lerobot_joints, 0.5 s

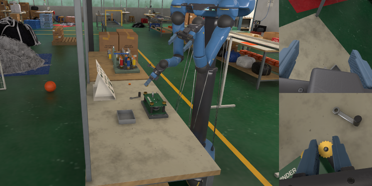R joints -17 -21 118 -33 -80 -103, 392 -242 964, 43 -42 -80, -82 -55 -14, 26. L joints 0 32 135 0 -109 18, 601 214 1378, 84 0 -54, 16 -95 25, 94. Torso joints 824. Base. Camera 1689 1078 1621, -63 -68 -37, -74 67 3
{"right_j1.pos": -17.4, "right_j2.pos": -20.6, "right_j3.pos": 118.4, "right_j4.pos": -32.6, "right_j5.pos": -80.3, "right_j6.pos": -103.4, "right_grip.pos": 28, "left_j1.pos": -0.3, "left_j2.pos": 31.7, "left_j3.pos": 134.6, "left_j4.pos": -0.4, "left_j5.pos": -109.1, "left_j6.pos": 17.6, "left_grip.pos": 100, "t1.pos": 824.5, "forward.pos": 0.0, "left.pos": 0.0, "turn_left.pos": 0.0}

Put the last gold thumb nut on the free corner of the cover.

{"right_j1.pos": -36.1, "right_j2.pos": -21.2, "right_j3.pos": 118.4, "right_j4.pos": -32.2, "right_j5.pos": -87.2, "right_j6.pos": -105.8, "right_grip.pos": 0, "left_j1.pos": -0.3, "left_j2.pos": 31.7, "left_j3.pos": 134.6, "left_j4.pos": -0.4, "left_j5.pos": -109.2, "left_j6.pos": 17.6, "left_grip.pos": 100, "t1.pos": 824.5, "forward.pos": 0.0, "left.pos": 0.0, "turn_left.pos": 0.0}
